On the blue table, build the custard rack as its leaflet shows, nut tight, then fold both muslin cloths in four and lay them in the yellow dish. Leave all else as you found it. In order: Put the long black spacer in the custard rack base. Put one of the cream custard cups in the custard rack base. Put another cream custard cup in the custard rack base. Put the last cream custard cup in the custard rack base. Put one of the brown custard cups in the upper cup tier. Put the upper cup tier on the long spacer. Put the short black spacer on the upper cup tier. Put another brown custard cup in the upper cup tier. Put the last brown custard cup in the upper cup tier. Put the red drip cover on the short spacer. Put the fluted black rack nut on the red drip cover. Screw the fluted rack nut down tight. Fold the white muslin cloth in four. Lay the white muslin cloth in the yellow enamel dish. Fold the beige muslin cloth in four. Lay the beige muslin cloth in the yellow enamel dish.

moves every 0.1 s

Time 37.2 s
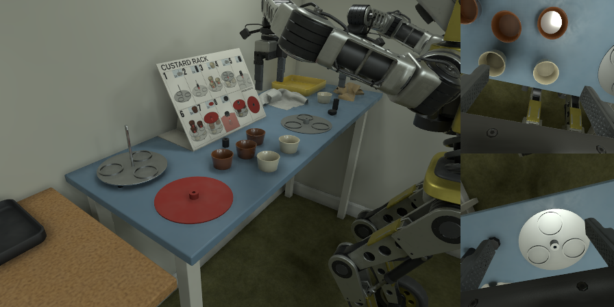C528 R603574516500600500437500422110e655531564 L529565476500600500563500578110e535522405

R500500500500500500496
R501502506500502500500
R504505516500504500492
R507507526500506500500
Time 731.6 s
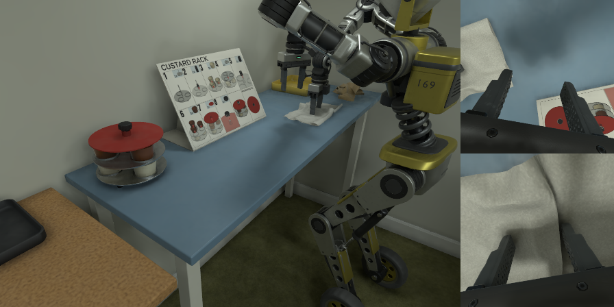C528 R593619564500600500561500580057e641518592 L556582524500600500407500464060e530511459

hold
hold
hold
R501503501500500500497
hold
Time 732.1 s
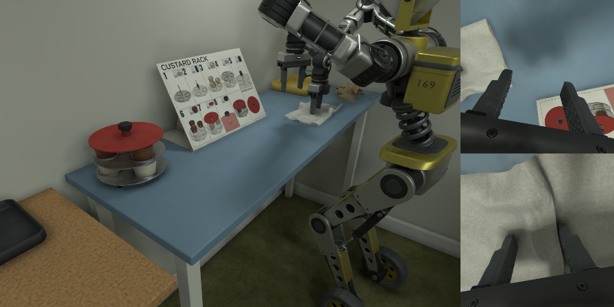C528 R593619564500600500561500580050e641518592 L556582524500600500407500464060e530511459

hold
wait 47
R501504500500500499497
R501504500500500499497
R501503501500500500497
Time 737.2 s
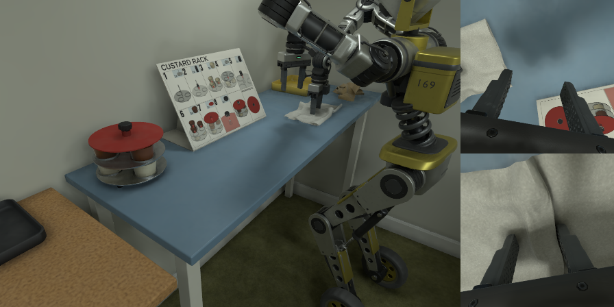C528 R593619564500600500561500580045e641518592 L556582524500600500407500464060e530511459

hold
R501503500500500499497
hold
R501504500500500500497
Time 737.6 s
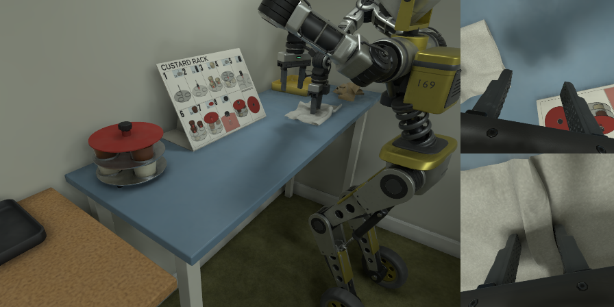C528 R593619564500600500561500580039e641518592 L556582524500600500407500464060e530511459

hold
R501503501500500499497
hold
R501503500500500500497
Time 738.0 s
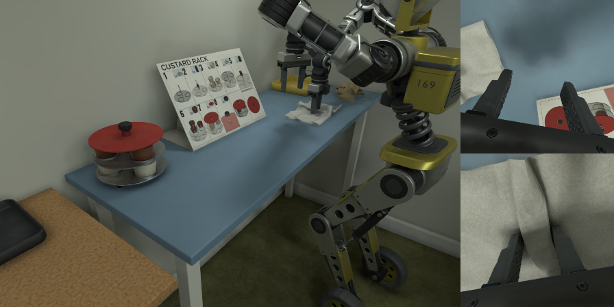C528 R593619564500600500561500580033e641518592 L556582524500600500407500464060e529511459

hold
R501504500500500500497
hold
hold
R500503500500500499500
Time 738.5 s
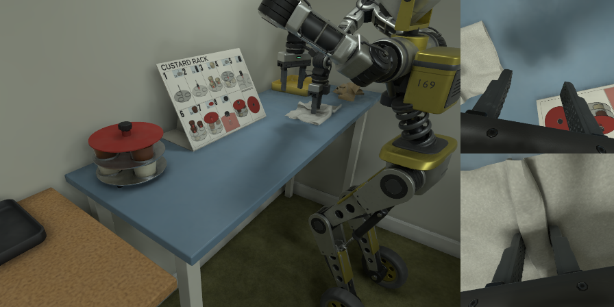C528 R593619564499600500561500580031e641518592 L556582524500600500407500464060e530511459

hold
hold
hold
R501504500
hold
hold
R501503500
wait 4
R501504500
hold
hold
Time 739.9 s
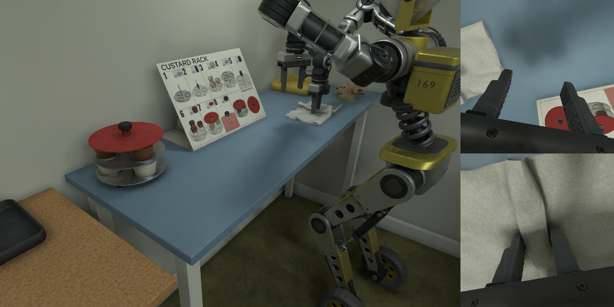C528 R593619564500600500561500580030e641518592 L556582524500600500407500464060e530511459

hold
R501503500
hold
hold
hold
R501504500
hold
hold
hold
R501503500
hold
hold
hold
R501504500
hold
hold
hold
R501503500
hold
hold
hold
R501504500
hold
hold
hold
R501503500
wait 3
R501504500
hold
hold
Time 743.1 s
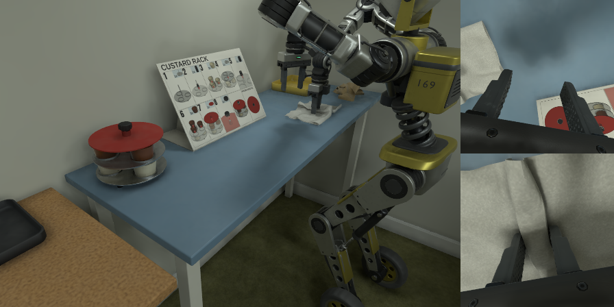C528 R593619564500600500561500580030e641518592 L556582524500600500407500464060e530511459

R501503500500500500496
hold
R501504501
R501504501500500499500
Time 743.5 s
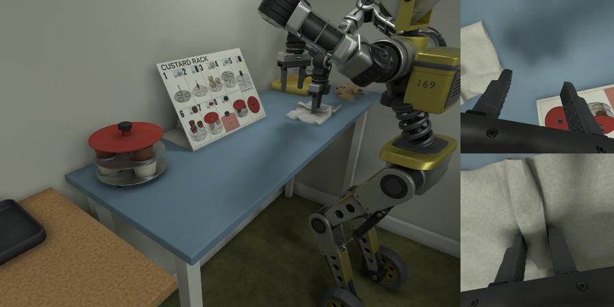C528 R593619564499600500560500580027e641518592 L556582524500600500407500464060e529511459

R501503501500500499497
hold
R500504500500500500497
hold
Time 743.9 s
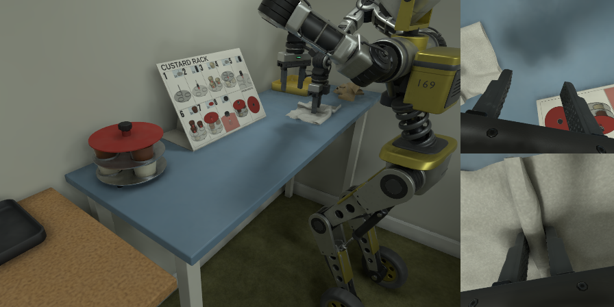C528 R593619564500600500561500580021e641518592 L556582524500600500407500464060e530511459

R501503501500500499497
hold
R501504500500500500497
hold
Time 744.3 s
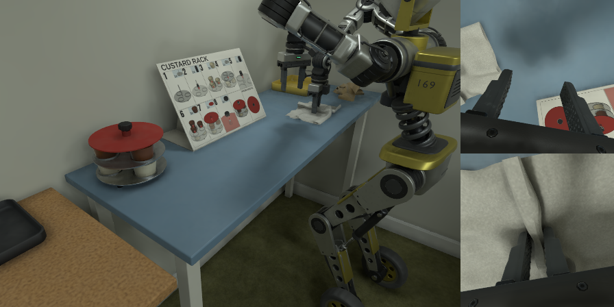C528 R593619564500600500560500580016e641518592 L556582524500600500407500464060e529511459

R501503501500500499497
R501503501500500499500
R501504501500500500496
hold
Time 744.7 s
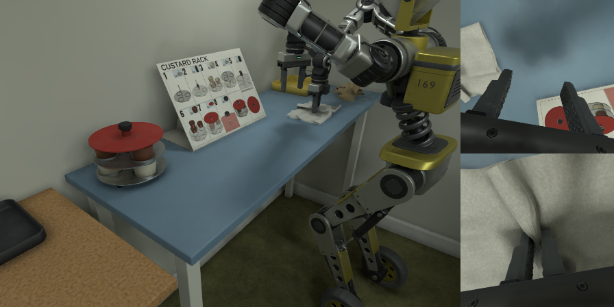C528 R593619564500600500560500580011e641518592 L556582524500600500407500464060e529511459

R501503501500500499497
hold
R501503500500500500497
hold
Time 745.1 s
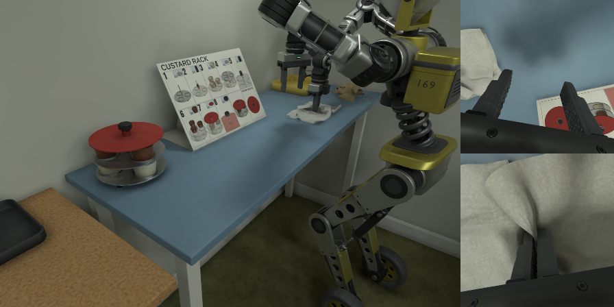C528 R593619564500600500560500580003e641518592 L556582524500600500407500464060e530511459

hold
hold
hold
R500503500500500499490
hold
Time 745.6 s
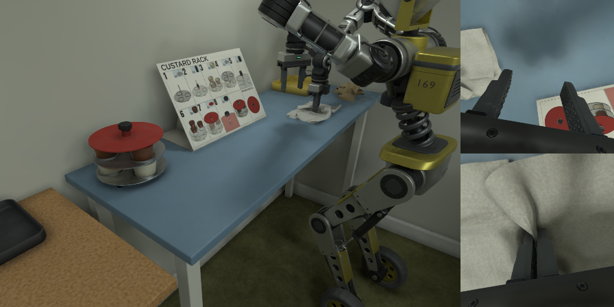C528 R593619564500600500560500580003e641518592 L556582524500600500407500464060e530511459

hold
R500499500
R500498500
R501496500
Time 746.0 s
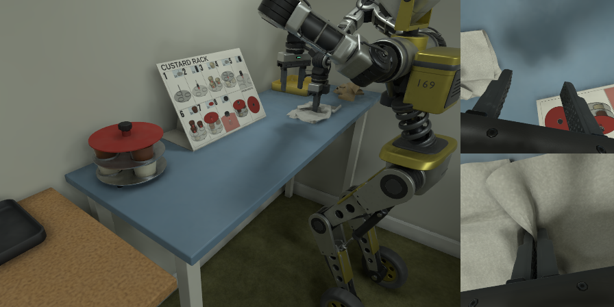C528 R593618564500600500560500580003e641518592 L556582524500600500407500464060e529511459

R501492499
R500491499
R500491500
R500491500
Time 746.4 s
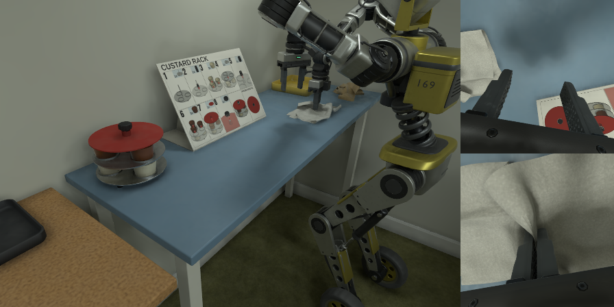C528 R593614564500600500560500580003e643516592 L556582524500600500407500464060e530511459

R500491500
R500491500
R500491500
R500491500
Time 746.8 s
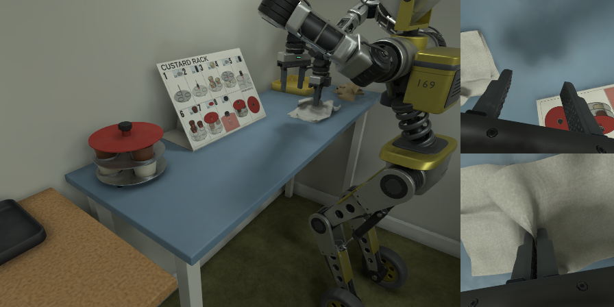C528 R593610564500600500560500580003e645514592 L556582524500600500407500464060e530511459

R500492500
R500493500
R500493500
R500494500
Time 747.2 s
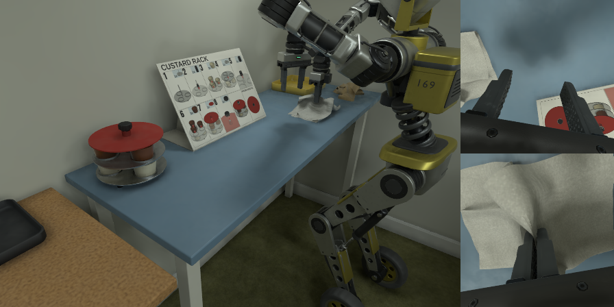C528 R593607564500600500560500580003e646512592 L556582524500600500407500464060e529511459

R500496500
hold
hold
hold
R500497500
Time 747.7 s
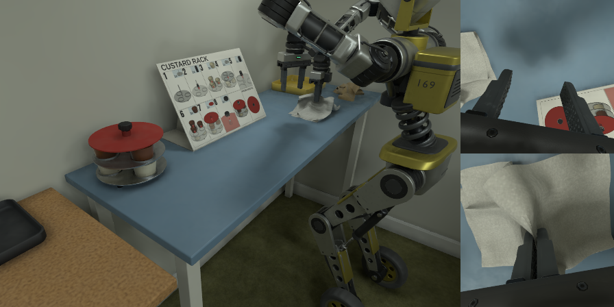C528 R593606564501600500560500580003e647512592 L556582524500600500407500464060e529511459

R500494500
R500491500
R500490500
R500489500
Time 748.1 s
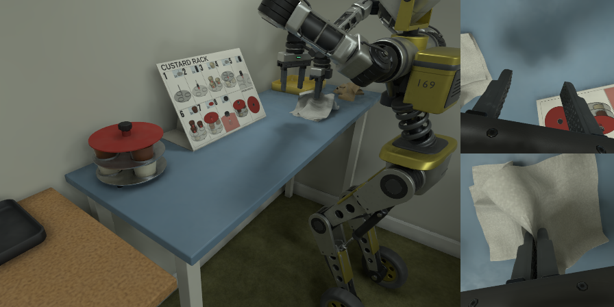C528 R593602564500600500560500580003e648510592 L556582524500600500407500464060e530511459

R500489501
R500488501
R500488501500500501500
R500489500
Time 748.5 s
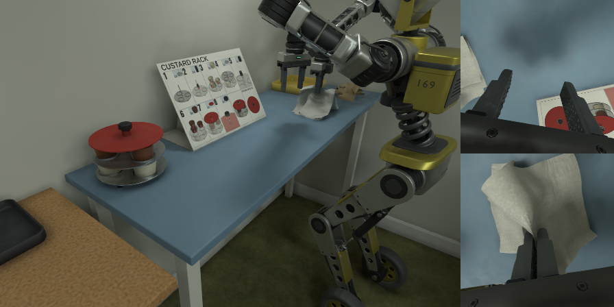C528 R593597564500600500560500580003e651508592 L556582524500600500407500464060e530511459

R500489500
R500489501
R500489502
R499489502
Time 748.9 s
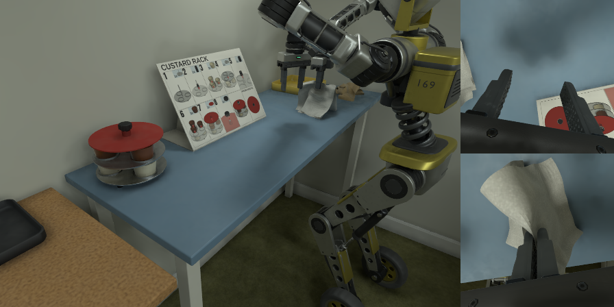C528 R593592565499600500560500580003e653507591 L556582524500600500407500464060e529511459

R499488502
R500488502
R500489503
R500489503
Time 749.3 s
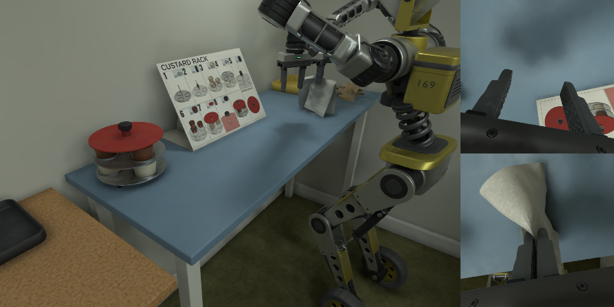C528 R593587566500600500561500580003e655505591 L556582524500600500407500464060e529511459

R499489503
R500489503
R500489503
R500489503e504495497
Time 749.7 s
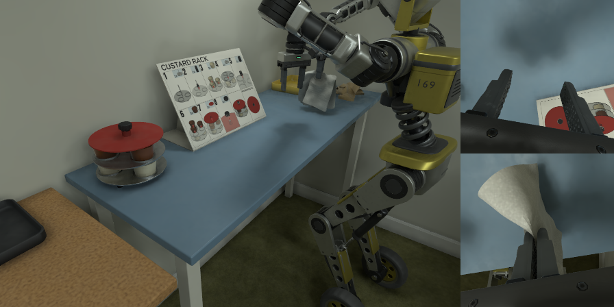C528 R593582567500600500560500580003e657504591 L556582524500600500407500464060e529511459

R499490503e503495497
R499490503
R500491502
R500494502
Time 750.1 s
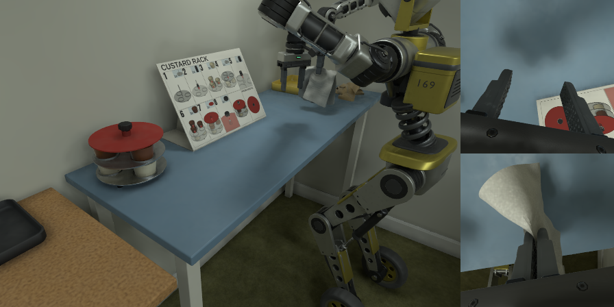C528 R593578568500600500560500580003e659502590 L556582524500600500407500464060e530511459

R499496501
hold
hold
R501500500
